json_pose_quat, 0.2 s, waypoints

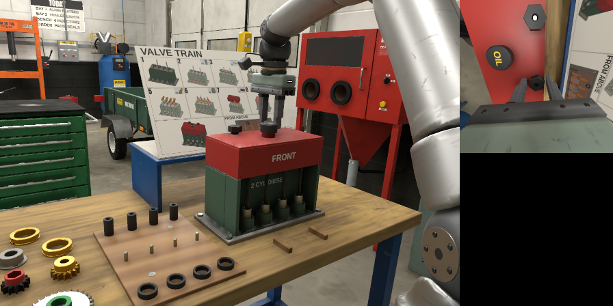R 600 -200 220, 0 0 -100, 100 7 0, 40. Base. Camera -55 367 366, 80 -54 -26, -55 -83 4
{"arm": {"position": [0.600, -0.200, 0.220], "rotation": [0.001, -0.682, -0.731, 0.000], "gripper": 0.040}, "base": [0.000, 0.000, 0.000]}

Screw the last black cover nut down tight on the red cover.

{"arm": {"position": [0.600, -0.200, 0.219], "rotation": [-0.002, -0.504, -0.864, -0.003]}}
